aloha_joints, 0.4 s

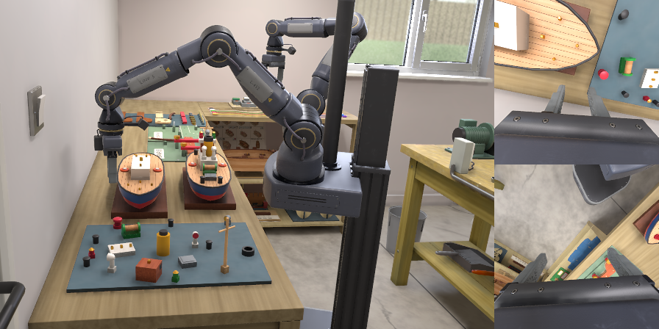R joints -9 -23 -28 108 -29 86 8, 227 -420 325, 0 1 -100, 43 90 1, 110. L joints 9 44 -12 69 -12 63 17, 563 376 133, 0 0 -100, -48 88 0, 41. Torso joints 552. Base. Camera 4 1571 563, 15 -95 -28, -98 -17 6
[0.156, 0.761, -0.207, 1.202, -0.215, 1.093, 0.293, 0.37, -0.159, -0.406, -0.493, 1.886, -0.515, 1.509, 0.136, 1.00, 0.552, 0.000, 0.000, 0.000]

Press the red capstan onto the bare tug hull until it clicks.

[0.296, 0.764, -0.221, 1.291, -0.198, 0.956, 0.205, 0.37, -0.159, -0.403, -0.494, 1.885, -0.515, 1.507, 0.136, 1.00, 0.552, 0.000, 0.000, 0.000]
